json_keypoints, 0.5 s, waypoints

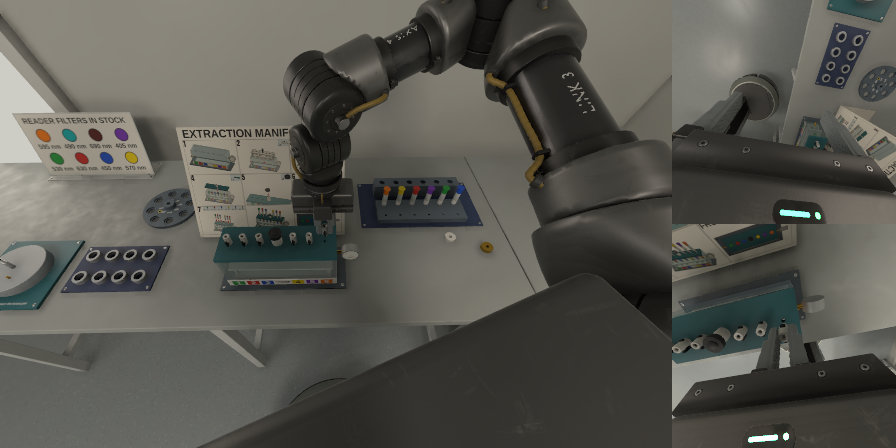R 442 -127 181, 0 0 -100, -34 -94 0, 13. L 420 419 381, -1 0 -100, 92 -39 0, 110. Base. Head -21 52. Camera 120 -28 622, 57 -22 -79, -36 -93 0
{"right": {"points": [442.5, -127.0, 300.6, 448.1, -111.5, 180.6, 436.8, -142.5, 180.6]}, "left": {"points": [420.6, 419.3, 500.7, 479.9, 393.7, 380.5, 360.1, 444.2, 381.0]}, "base": [0.0, 0.0, 0.000], "head": [-0.370, 0.907]}

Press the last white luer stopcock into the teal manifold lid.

{"right": {"points": [441.5, -126.5, 284.8, 445.1, -117.3, 164.8, 438.2, -136.1, 164.8]}, "left": {"points": [420.8, 420.2, 500.3, 480.0, 394.5, 380.1, 360.3, 445.0, 380.5]}, "head": [-0.369, 0.906]}
